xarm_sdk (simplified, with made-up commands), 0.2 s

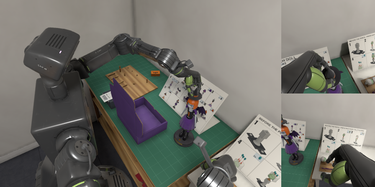R 463 -343 343, 1 48 -87, 100 0 1, 17, tips 15 24 124, 16 69 126, 6 43 75, -10 40 66, -21 39 60. L 586 -42 382, 13 -43 -89, -96 -28 0, 13, tips 16 -27 124, 15 -66 125, 7 -45 63, -10 -43 56, -22 -42 51. Base. Camera 142 -552 954, 24 70 -68, 94 -33 -1
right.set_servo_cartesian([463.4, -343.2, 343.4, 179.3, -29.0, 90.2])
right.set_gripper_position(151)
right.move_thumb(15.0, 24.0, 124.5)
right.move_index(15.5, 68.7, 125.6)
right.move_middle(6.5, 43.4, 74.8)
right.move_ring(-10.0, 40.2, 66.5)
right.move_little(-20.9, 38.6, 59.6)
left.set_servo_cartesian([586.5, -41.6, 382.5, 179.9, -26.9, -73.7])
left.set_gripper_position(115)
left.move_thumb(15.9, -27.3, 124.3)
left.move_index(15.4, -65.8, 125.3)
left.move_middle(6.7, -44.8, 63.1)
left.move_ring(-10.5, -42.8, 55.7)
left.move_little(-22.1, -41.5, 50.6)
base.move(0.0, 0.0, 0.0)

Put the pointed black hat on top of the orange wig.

right.set_servo_cartesian([463.2, -342.5, 343.8, 179.3, -28.9, 90.2])
right.set_gripper_position(147)
right.move_thumb(15.4, 24.6, 124.8)
right.move_index(15.4, 68.9, 125.6)
right.move_middle(6.4, 43.3, 75.0)
right.move_ring(-10.0, 40.3, 66.8)
right.move_little(-20.6, 38.6, 59.5)
left.set_servo_cartesian([585.6, -40.1, 378.3, 180.0, -27.1, -73.7])
left.set_gripper_position(0)
left.move_thumb(16.7, -36.3, 122.3)
left.move_index(16.5, -56.9, 123.1)
left.move_middle(6.7, -44.9, 63.1)
left.move_ring(-10.7, -43.0, 55.6)
left.move_little(-21.7, -41.5, 50.5)
base.move(-0.1, 0.2, 0.0)
